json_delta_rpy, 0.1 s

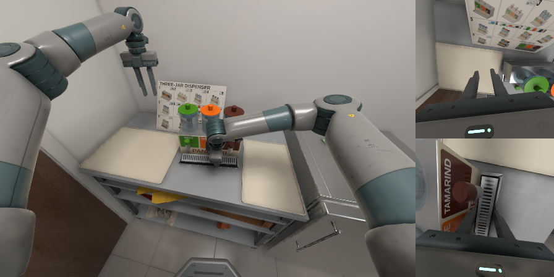R 589 -27 42, 32 -6 -95, -94 5 -32, 50. L 759 298 305, 0 0 -100, 11 -99 0, 34. Base. Head 2 42. Camera 140 4 586, 74 3 -67, 4 -100 0

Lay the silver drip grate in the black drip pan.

{"right": {"grip": 0.45}}
